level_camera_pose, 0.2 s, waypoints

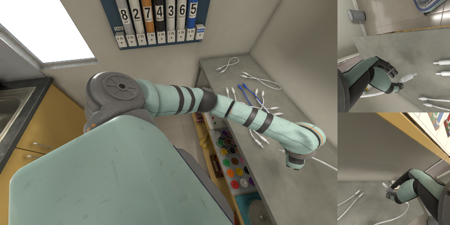R 572 146 151, 11 98 16, 82 0 -58, 2, tips 12 29 104, 13 50 105, 6 38 53. L 482 483 91, 73 59 35, 2 -52 85, 25, tips 12 -21 105, 18 -58 106, 3 -58 105. Base. Head 54 57. Camera 1477, -2 85 53, 100 2 0
R643537288511598516582500442002t500500500i500500500m500500500 L620621273573559535502448585025t500500500i500500500m500500500 B500500500 E500500

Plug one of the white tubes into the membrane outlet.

R643537288511598516582500442001t502524489i504476488
